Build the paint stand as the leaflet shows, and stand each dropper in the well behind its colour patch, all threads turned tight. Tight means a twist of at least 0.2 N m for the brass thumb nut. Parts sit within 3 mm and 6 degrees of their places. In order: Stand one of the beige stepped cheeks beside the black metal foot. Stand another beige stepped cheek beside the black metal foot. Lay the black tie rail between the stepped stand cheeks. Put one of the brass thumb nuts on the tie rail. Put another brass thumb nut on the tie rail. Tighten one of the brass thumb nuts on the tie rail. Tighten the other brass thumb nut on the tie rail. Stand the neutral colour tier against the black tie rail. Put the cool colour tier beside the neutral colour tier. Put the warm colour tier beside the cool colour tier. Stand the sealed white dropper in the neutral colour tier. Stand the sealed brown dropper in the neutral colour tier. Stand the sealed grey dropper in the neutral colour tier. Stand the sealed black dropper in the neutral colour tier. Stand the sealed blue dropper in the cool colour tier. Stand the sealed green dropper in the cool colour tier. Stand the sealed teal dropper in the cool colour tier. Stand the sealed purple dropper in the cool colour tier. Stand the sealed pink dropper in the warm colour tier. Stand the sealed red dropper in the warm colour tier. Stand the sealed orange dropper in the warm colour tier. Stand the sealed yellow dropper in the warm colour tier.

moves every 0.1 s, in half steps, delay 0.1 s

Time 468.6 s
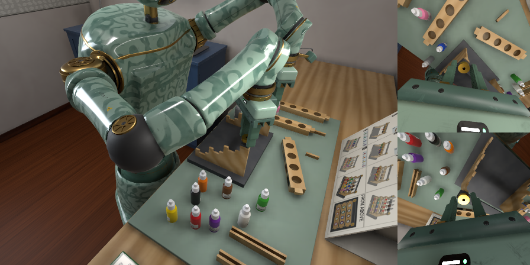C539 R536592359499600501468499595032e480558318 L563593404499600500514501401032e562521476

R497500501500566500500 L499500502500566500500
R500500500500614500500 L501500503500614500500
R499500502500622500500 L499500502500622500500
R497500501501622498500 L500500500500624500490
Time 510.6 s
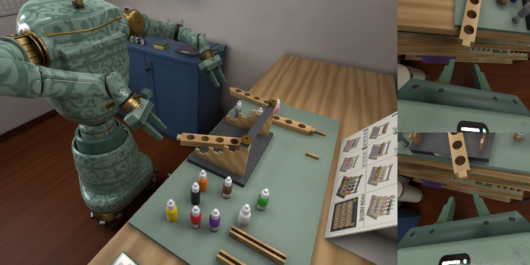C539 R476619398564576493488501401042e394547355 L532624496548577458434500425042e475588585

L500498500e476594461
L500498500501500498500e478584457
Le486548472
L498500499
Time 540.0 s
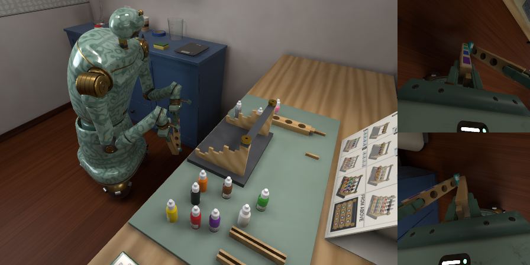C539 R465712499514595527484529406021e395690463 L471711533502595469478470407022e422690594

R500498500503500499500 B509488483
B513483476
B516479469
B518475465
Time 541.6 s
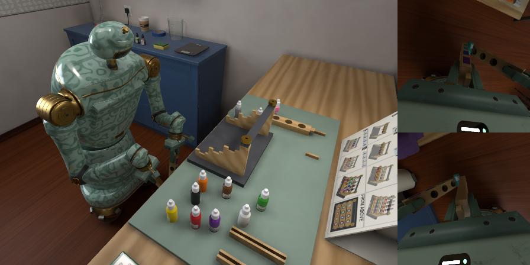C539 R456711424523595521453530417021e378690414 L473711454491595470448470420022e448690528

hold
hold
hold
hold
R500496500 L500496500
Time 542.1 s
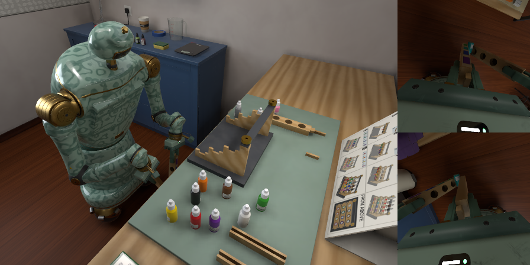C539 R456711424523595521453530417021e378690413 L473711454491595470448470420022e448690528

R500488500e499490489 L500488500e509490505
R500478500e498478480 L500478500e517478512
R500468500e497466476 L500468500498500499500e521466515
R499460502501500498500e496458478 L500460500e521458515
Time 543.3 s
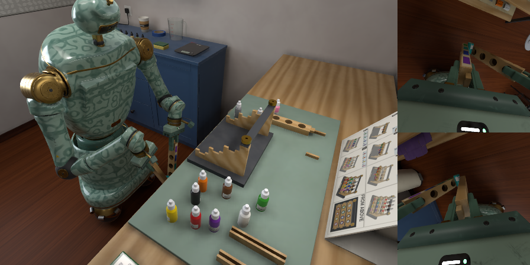C539 R457689424524595521454530417021e378667403 L474689454492595469448469420022e458667533

R499456502e497446489 L497456501e508446509
R499456502e495446490 L499456502e508446509
R500454500e497446491 L500454500e508446507
R500456500e497446491 L500454500e506446506
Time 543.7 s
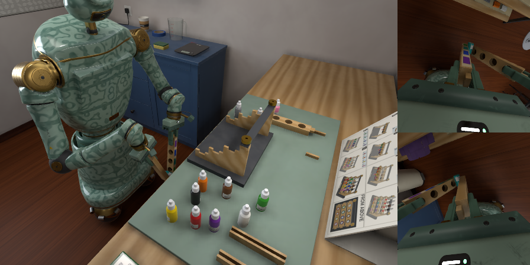C539 R457680425524595521453530417021e377656401 L474680454492595469448470420022e459656535

R497454501e497446491 L498454499e506446506
R497456501e496446492 L497456501e506446506
R497456501e496446492 L497456501e506446506
R500458500e495446494 L499458502e505446506
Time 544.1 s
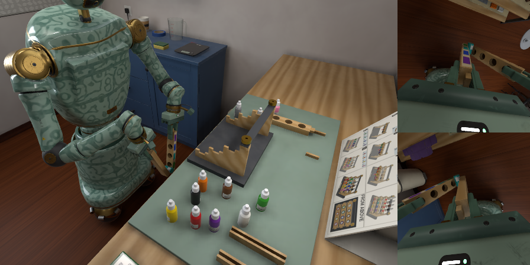C539 R457671424524595521454530417021e377645399 L474671454492595469448470420022e461645536

R500458500e497444495 L500458500e505444506
R500456500e498444493 L500456500e507442504
R497456501e498444493 L500456500500500500500e507444504
R497458501e498444493 L499456502e505444506
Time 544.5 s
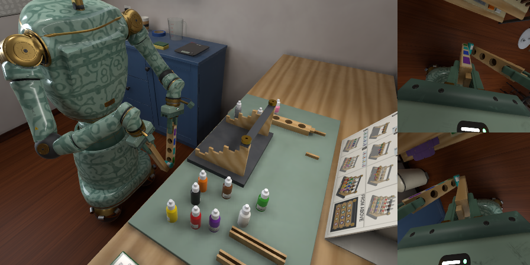C539 R457662424524595521453530417021e376633397 L474662454492595469448470420022e462633538

R499458502e498442493 L497456501e505444506
R500456500e499442491 L497456501e506442506
R498458499e499442491 L499458502e508442507
R498462499500500500500e498444493 L500464500499500502500e506442506
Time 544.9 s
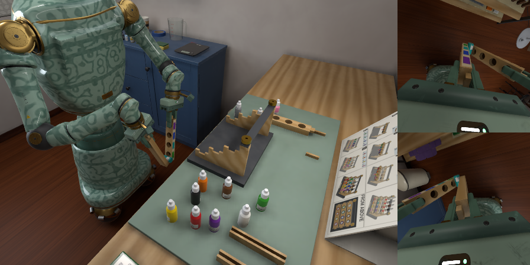C539 R457654425524595521453530417021e376622396 L473653454492595469448470420022e463621539

R497472501e497448495 L498472499e503446505
R499482502e499462491 L497482501e506462506
Re501480490 L499492502e509478505
R500498500502500501500
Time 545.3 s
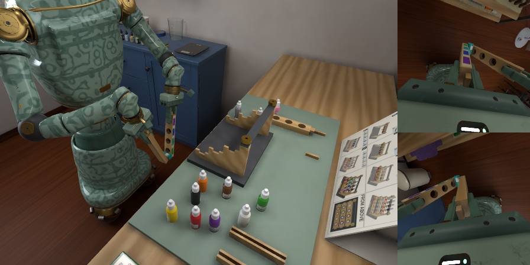C539 R456649425524595521453530417021e375611394 L473649454491595470448470420022e464611540

L500496500500500500500
hold
hold
hold
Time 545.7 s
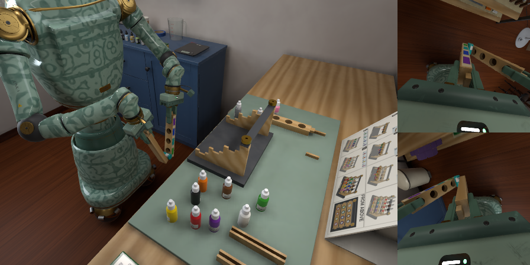C539 R456649424523595521453530417021e375610394 L473649454491595470448470420022e465610541

R500496500 L500496500
R499490502e502488494 L500490500e506488502
R499480502e501474490 L500482500e510474503
R497472501e500462492 L500472500e507462504
R497466501e500456494 L497464501e505456504
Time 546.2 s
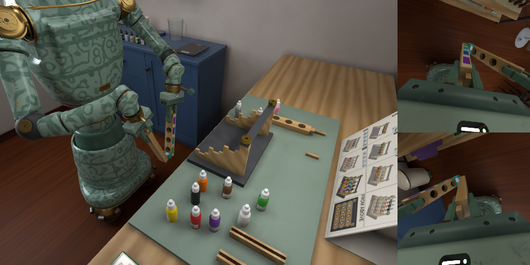C539 R457647424523595521453530417021e375608392 L474647454491595470448470420022e466607541

R500458500e499448496 L498456499e503448503
R500450500e499444496 L500450500e503444503
R499444502e500440494 L500444500498500499500e505440504
R497448501e499444496 L499446502e503442503
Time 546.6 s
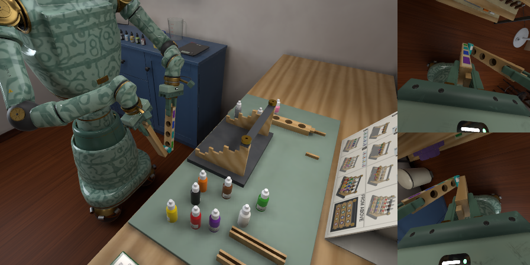C539 R457638424523595521453530417021e375598391 L474637454491595470448470420022e467597541

R500450500e498446499 L499450502e501444503
R500454500e497448501 L497456501e497448501
R499454502e497448501 L498456499e498450499
R499454502499500497500e497450501 L500454500e498450499
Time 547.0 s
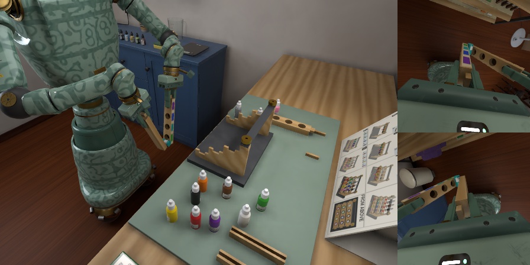C539 R457628424523595521453530417021e375586391 L474627454492595469448470420022e468585542

R499456502e497452503 L500456500e498450499
R498456499e497450501 L497456501e498450499
R498458499e499452502 L498456499e496452499
R500458500e499452504 L500456500e496452499
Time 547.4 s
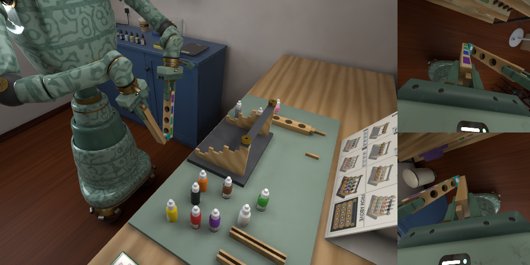C539 R457620425524595521453530417021e375576391 L474620454492595469448470420022e467575542

R499456502e501450504 L500456500e498450499
R499454502e499450502 L499456502e497450501
R497456501e499452502 L497456501e497452501
R498456499e499452502 L498456499e498452499
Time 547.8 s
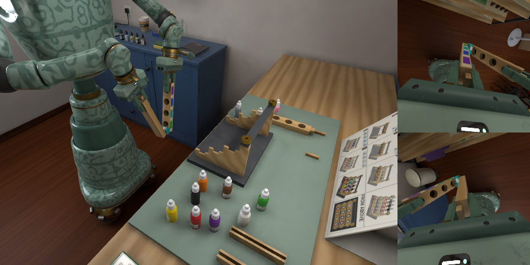C539 R457610425524595521453530417021e374565392 L474610454492595469448470420022e466564542

R500456500e501452503 L498456499e499452497
R499458502e501454504 L500458500e496454499
R499458502502500501500e501452503 L499456502e498452499
R497454501e501450503 L498454499e498450499
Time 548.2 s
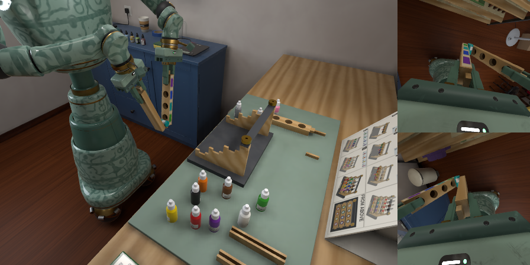C539 R457601425524595521453530417021e374555392 L474601454492595470448470420022e466554542

R500452500e499450502 L498454499e498450499
R500452500e499450502 L498452499499500502500e498450499
R500456500e500450500 L499454502e498450499
R497456501e500452500 L499456502e500452500
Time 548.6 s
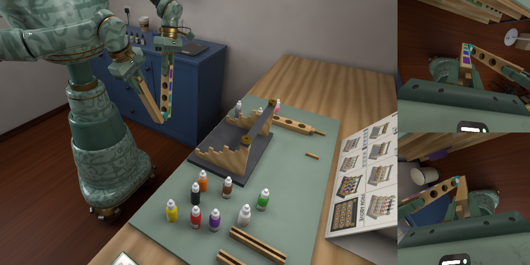C539 R457592425523595521453530417021e374545393 L474591454491595470448470420022e465544542

R498456499e500454500 L499458502e500454500
R498456499e500454500 L500458500e500454500
R500458500e502452501 L498456499e500452500
R499456502e502452501 L498454499e500450500
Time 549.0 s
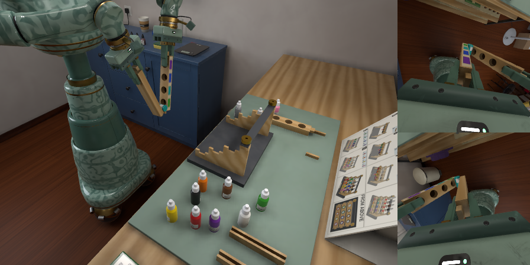C539 R456583424524595521453530417021e374535393 L474583454491595470448470420022e465534542

R499458502e501454503 L499458502e500452500
R497466501e499456502 L499466502e498456499
R497476501e499464502 L497474501e498466499
R498482499e502476501 L498482499e501478498
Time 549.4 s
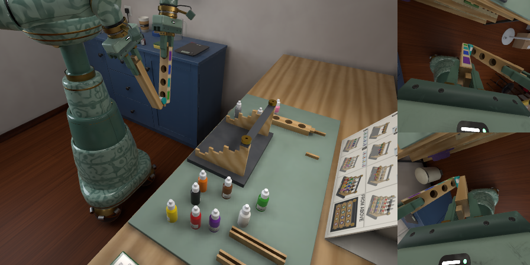C539 R456575425524595521453530417021e374525393 L474575454491595470448469420022e465524542

Re503490499 Le503490499
R500496500500500500500
hold
hold
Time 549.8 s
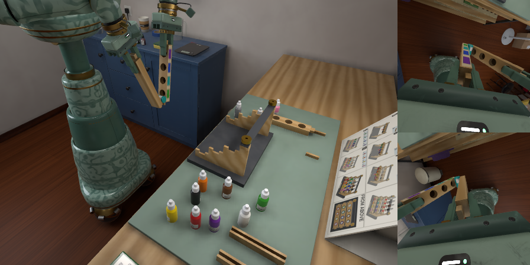C539 R456574424523595521453530417021e374522393 L474574454491595470448470420022e465521542

hold
B501500500
B503500500
B505500500
B508500500
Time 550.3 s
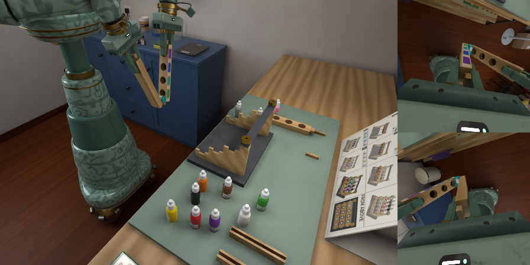C539 R457574424523595521453530417021e374522393 L474574454491595470448470420022e466521542

B511501500
B513501500
B515501500
B518501500
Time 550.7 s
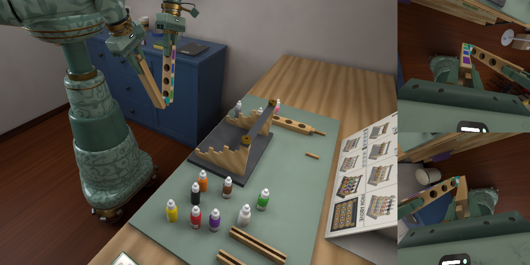C539 R461574422523595521453530417021e378522391 L478574452491595470448470420022e469521540

B520501499
B521501499
B523501500
B525501500
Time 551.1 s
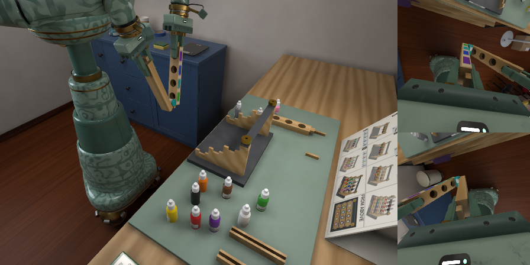C539 R468574418523595521453530417021e385522387 L485574448491595470448470420022e477521536

B527501500
B528502500
B529502500
B530502500
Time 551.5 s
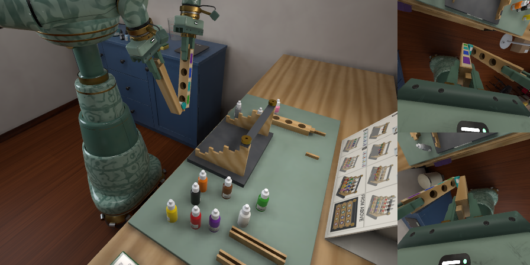C539 R477574413523595521453530417021e395522381 L494574442491595470448470420022e486521531

B530501500
B530501500
B531502500
B530502500
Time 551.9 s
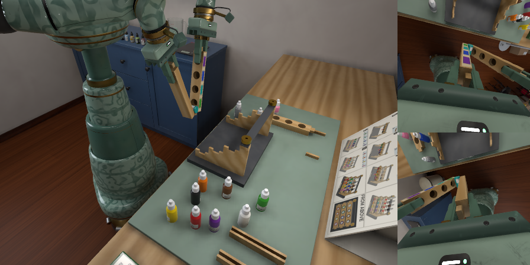C539 R488574407523595521453530417021e406522375 L505574436491595470448470420022e497521525

B529502500
B529502500
B529501500
B528501500
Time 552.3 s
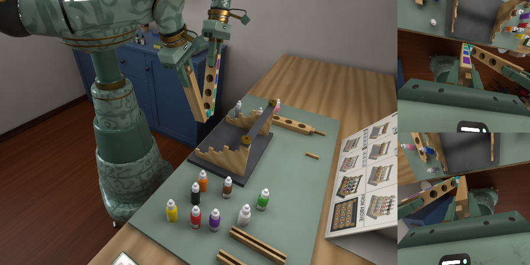C539 R499574401523595521453530417021e417522370 L517574431491595470448470420022e508521519

B526501500
B524502500
B523501500
B521501499
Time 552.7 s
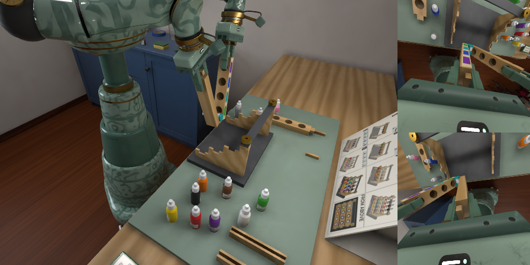C539 R509574396523595521453530417021e426522364 L526574425491595470448470420022e518521514

B519501499
B517501500
B515501500
B512501500
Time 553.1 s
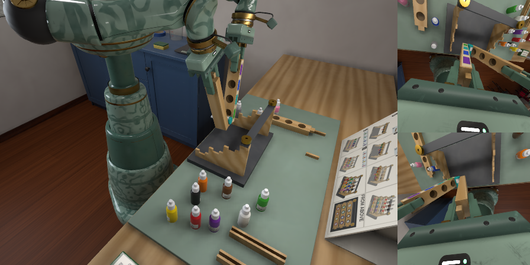C539 R516574392523595521453530417021e433522360 L533574421491595470448470420022e525521510

B510501500
B507500500
B504500500
hold
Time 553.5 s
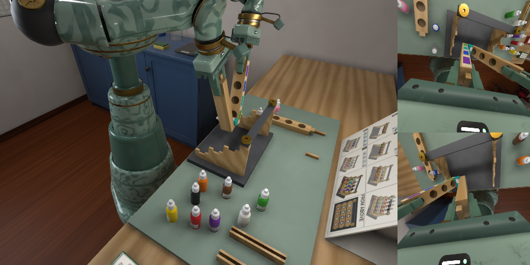C539 R520574390523595521453530417021e437522358 L537574419491595470448470420022e529521508

hold
hold
hold
hold
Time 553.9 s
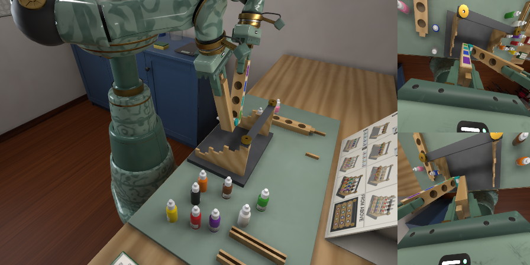C539 R520574390523595521453530417021e438522358 L537574419491595470448470420022e529521507

R503502499502500501500 L503502499499500502500
R503506499 L504506499501500503500
R507510498503500503500 L505510497501500504500
R510512495503500505500 L508514496503500505500
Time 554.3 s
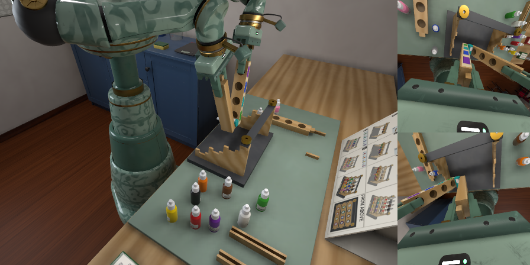C539 R521575389523595522453530417021e438522359 L538574419490595470448469420022e529521507

R513514493503500505500 L510516495503500505500
R512516495505502506500 L512518495503500505500
R510516495505502506500 L510518495502500507500
R510514495503500503500 L509516497503500505500
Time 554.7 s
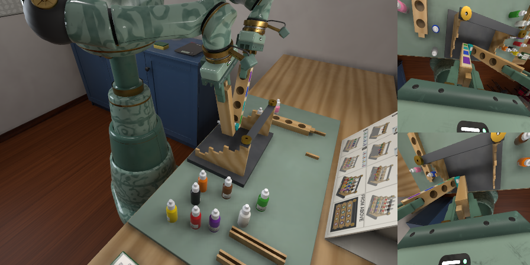C539 R523578388519595524451530418021e441522361 L540578418486595472449469420022e529521503

R508510496501500503500 L508512496503500505500
R505508497501500503500 L507508498
R501504496 L504504499
L501500503
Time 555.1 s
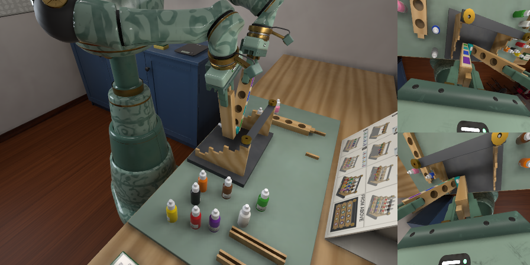C539 R525581387516595525450530419021e444522363 L542581417483595474450469419022e528521500

R497498497
L501498504
R497498497
L501498503
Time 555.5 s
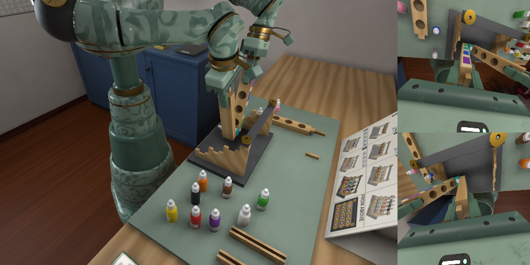C539 R525581387516595526450530419021e444522363 L542582417483595474450469419022e528521500

L501498503
R498498499
R496498499 L499498504
L499498504
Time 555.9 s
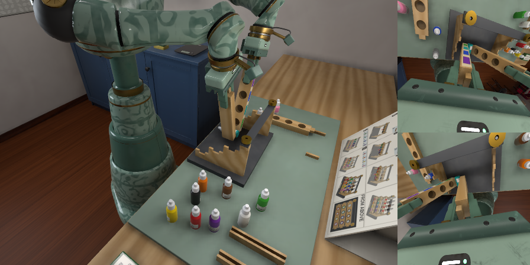C539 R524581386516595525450530419021e444522363 L543582418483595474450469419022e528521500

R498500499
R498500499 L501500503
R499498497
R497498497 L501498503
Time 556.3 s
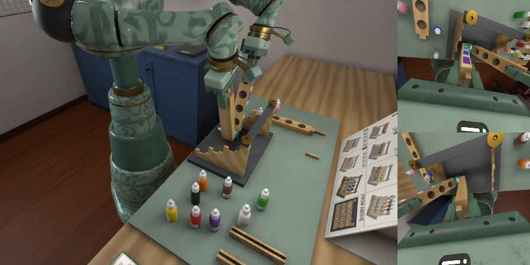C539 R524581386516595526450530419021e444522362 L543582418483595474450469419022e529521501

L501498504
R496498499 L501498504
R498498499
hold
